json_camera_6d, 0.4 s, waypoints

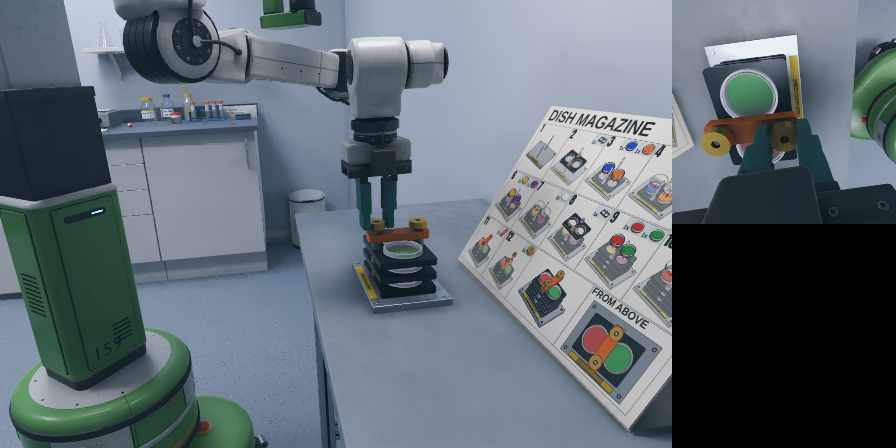R 63 -7 706, 4 95 32, -98 11 -19, 26. Base. Camera 333, -4 -95 -31
{"arm": {"position": [0.063, -0.007, 0.706], "rotation": [0.211, 0.301, -0.930, -0.977, 0.107, -0.187], "gripper": 0.026}, "base": [0.000, 0.000, 0.000]}

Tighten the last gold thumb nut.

{"arm": {"position": [0.063, -0.006, 0.706], "rotation": [-0.652, 0.265, -0.711, -0.757, -0.174, 0.630], "gripper": 0.017}, "base": [0.000, 0.000, 0.000]}
